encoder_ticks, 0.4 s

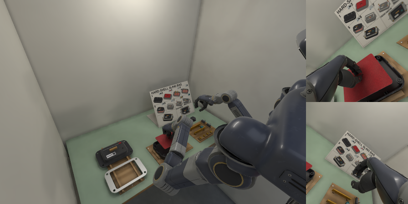R joints 47 20 -43 113 13 -74 4, 525 -242 1044, 27 1 -96, 96 0 27, 20, tips 15 29 125, 24 63 126, 6 65 126, -10 40 67, -22 39 60. L joints 15 36 -68 85 4 -75 54, 519 6 911, 0 -1 -100, -100 3 0, 1, tips 16 -38 124, 24 -54 125, 7 -55 125, -10 -43 56, -22 -42 51. Torso joints 686. Base. Camera 4 522 1623, 69 -49 -53, -57 -82 3
2581,2270,1556,3338,2196,1208,2093,20,15,29,125,24,63,126,6,65,126,-10,40,67,-22,39,60,2214,2457,1277,3010,2093,1190,2665,1,16,-38,124,24,-54,125,7,-55,125,-10,-43,56,-22,-42,51,686,0,0,2048

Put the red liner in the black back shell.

2638,2208,1574,3173,2223,1271,1960,14,15,31,124,24,63,125,6,62,125,-10,40,66,-21,39,60,2175,2438,1269,2957,2040,1199,2761,0,16,-53,119,22,-47,122,6,-47,122,-10,-43,56,-21,-41,52,686,0,0,2048
